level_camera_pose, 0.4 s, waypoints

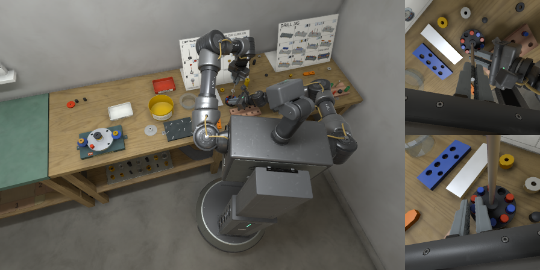R 231 1200 896, -67 64 37, 48 0 88, 10. L 240 1048 926, 0 100 0, 79 0 -61, 7. Base. Camera 1244, 4 88 48, 100 -4 0
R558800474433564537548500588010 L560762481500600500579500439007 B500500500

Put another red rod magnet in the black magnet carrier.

R558801474433564537549501587008 L560762481500600500579500439000
